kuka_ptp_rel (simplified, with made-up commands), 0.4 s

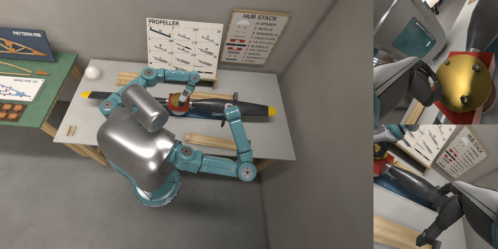R joints 76 69 -38 126 79 -90 35, 451 -289 294, 0 0 -100, 97 26 0, 96, tips 15 -22 118, 21 115 118, 4 117 120. L joints 100 0 -95 57 126 -106 -121, 451 11 169, 0 -2 -100, 100 0 0, 2, tips 19 -33 107, 19 -56 108, 6 -45 62. Torso joints 275. Base. Camera -155 -367 1199, 42 23 -88, 55 -83 4

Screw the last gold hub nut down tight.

L: PTP_REL {A1 -0.33, A2 1.23, A3 0.53, A4 0.87, A5 0.60, A6 1.71, A7 3.65}
L: GRIP(4.8)
L: SET_thumb({thumb_x 0.2, thumb_y 9.7, thumb_z 4.3})
L: SET_index({index_x -1.0, index_y -8.5, index_z 3.8})
